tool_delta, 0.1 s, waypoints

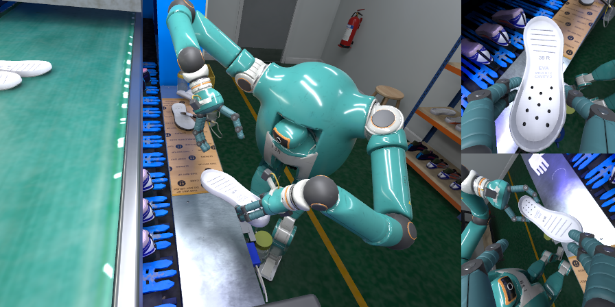R 37 454 612, 46 75 -48, -81 57 11, 97, tips 0 -58 145, 12 56 146, -12 56 146. L 130 572 482, -50 76 42, 70 6 71, 63, tips 0 45 145, 12 -33 146, -12 -36 146. Camera 761, 9 63 77, 99 -14 0

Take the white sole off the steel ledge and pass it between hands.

R505504520504504474501t500499500i500500500m500500500 L500500500499501500485t500483498i500512497m500513498
